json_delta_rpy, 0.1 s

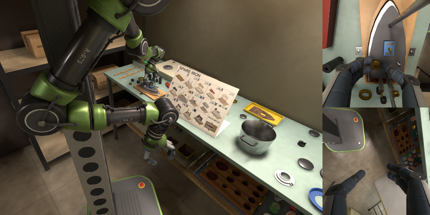R 161 -216 152, 31 1 -95, 95 4 31, 49, tips 0 -34 146, 12 32 147, -12 32 147. L 333 573 56, 1 1 -100, -94 -35 -1, 18, tips 0 19 145, 12 -16 146, -12 -17 146. Base. Camera -29 -694 775, 28 76 -59, 95 -31 4

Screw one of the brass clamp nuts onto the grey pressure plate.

{"left": {"position": {"x": -0.6, "y": 0.8, "z": -0.5}, "grip": 0.10}}
